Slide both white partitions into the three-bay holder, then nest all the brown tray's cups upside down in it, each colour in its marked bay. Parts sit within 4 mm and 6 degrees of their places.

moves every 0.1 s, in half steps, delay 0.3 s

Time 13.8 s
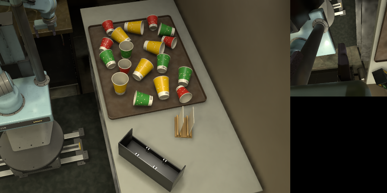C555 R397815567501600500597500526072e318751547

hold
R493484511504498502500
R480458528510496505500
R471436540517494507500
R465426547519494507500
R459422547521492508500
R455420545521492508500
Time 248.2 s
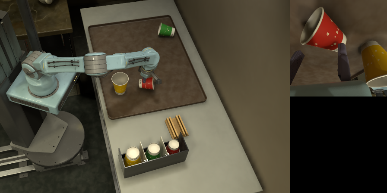C555 R519859528493600501431496428069e462774486

R497492510497584492500
R495490514499584492500
R495490514501584492500
R495492512501582492500e489478517
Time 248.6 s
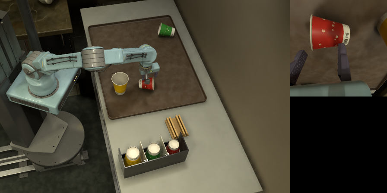C555 R518857530499600499402499483063e460768489

R495494512504584494500
R493494513504584494500
R493492513503584492500
R493492515505584492500
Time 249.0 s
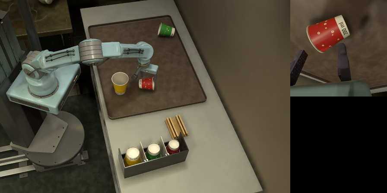C555 R517855533505600500410505544063e457763493

R493494513507584491500
R493496513509584491500e488478525
R491494517509580491500
R490492521512576493500
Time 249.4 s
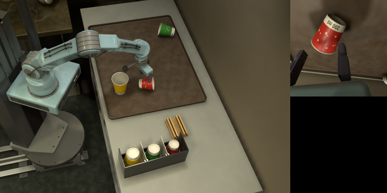C555 R516854536512599498454507589063e454756500

R492494521510556495500
R495498508504528498500
R500500500
hold
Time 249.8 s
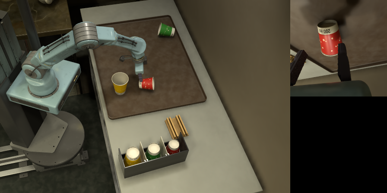C555 R514852540517599499506500600063e451752507

hold
R502532500500498500500
R506566500
R510582499
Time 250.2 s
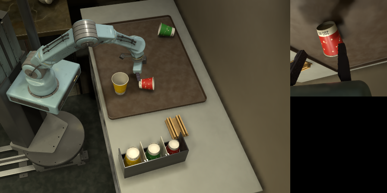C555 R514852540517599498509500600063e451752507

R512574499e541544507
R510558495e530538504
R507542491e520526503
R502520494e510512501
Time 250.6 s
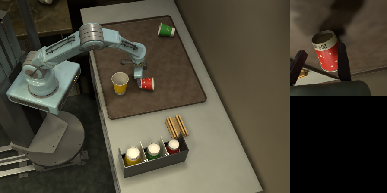C555 R515868540517599498508500600063e459760509

Re502502500
hold
R500498500498500498492
hold
